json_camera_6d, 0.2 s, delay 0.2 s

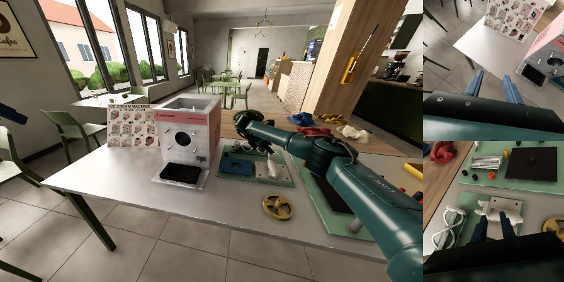R 278 42 684, 69 52 50, 23 49 -84, 28. L -471 -50 321, -13 35 93, 98 -10 18, 43. Base. Camera 531, 0 -87 -50
{"right": {"position": [0.278, 0.042, 0.684], "rotation": [0.686, -0.694, -0.217, 0.233, 0.493, -0.838], "gripper": 0.028}, "left": {"position": [-0.471, -0.050, 0.321], "rotation": [-0.152, -0.932, 0.329, 0.980, -0.098, 0.175], "gripper": 0.043}, "base": [0.000, 0.000, 0.000]}

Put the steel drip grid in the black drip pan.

{"right": {"position": [0.278, 0.042, 0.684], "rotation": [0.686, -0.695, -0.215, 0.235, 0.491, -0.839], "gripper": 0.028}, "left": {"position": [-0.470, -0.050, 0.322], "rotation": [-0.152, -0.931, 0.331, 0.980, -0.097, 0.176], "gripper": 0.043}, "base": [0.101, -0.014, -0.212]}
